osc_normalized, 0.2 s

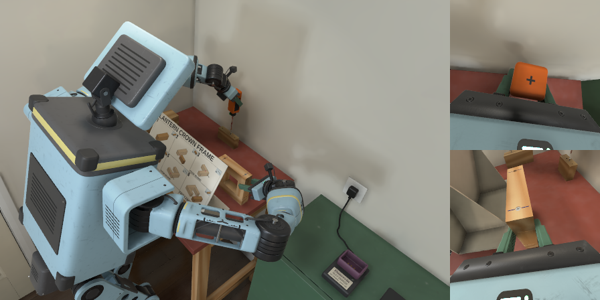R 512 -203 108, -1 87 -50, 100 1 0, 37. L 742 108 246, 63 -8 -77, -13 -99 0, 42. Base. Camera -239 -782 1072, 55 52 -65, 73 -67 8

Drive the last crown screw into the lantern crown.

[0.000, 0.000, 0.000, 0.000, 0.000, 0.000, 1.00, 0.000, 0.000, 0.000, 0.000, 0.000, 0.000, 0.42, 0.000, 0.000, 0.000]
